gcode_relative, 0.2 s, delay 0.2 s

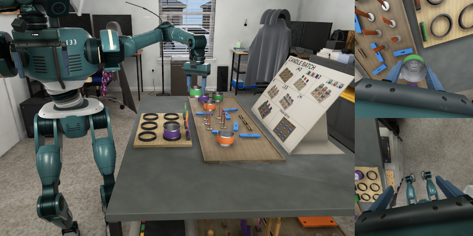R 416 1 275, 0 0 -100, 0 -100 0, 110. L 221 563 119, -1 1 -100, -71 -70 0, 56. Base. Camera 1223 153 430, -88 28 -38, 30 95 0

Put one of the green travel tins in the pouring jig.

T2 G91 G1 X11.8 Y-44.9 Z-6.0 A0.0 B0.0 C0.0 S46.6
